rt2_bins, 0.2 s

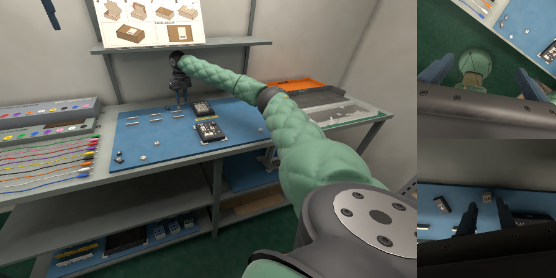R 929 -525 44, -1 1 -100, -7 -100 0, 34. L 641 -27 436, 0 0 -100, 0 -100 0, 110. Base. Camera 131 -59 462, 61 -51 -60, -64 -77 0

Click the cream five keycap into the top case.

0 130 127 128 128 128 125 176 128 128 128 128 128 128 0 128 128 128
